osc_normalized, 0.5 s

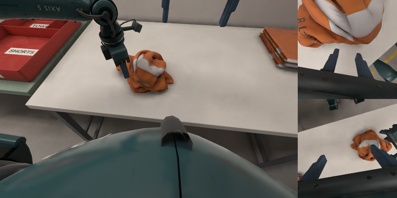R 415 -39 1117, 0 0 -100, 0 100 0, 110. L 462 158 900, 5 -9 -99, -86 -51 0, 41. Base. Head 8 54. Camera 101 11 1242, 58 9 -81, 15 -99 0

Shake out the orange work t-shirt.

[0.000, 0.000, 0.000, 0.000, 0.000, 0.000, -1.00, 0.044, -0.075, -0.426, 0.000, 0.000, 0.000, 0.25, 0.000, 0.000, 0.000, 0.000, 0.000]
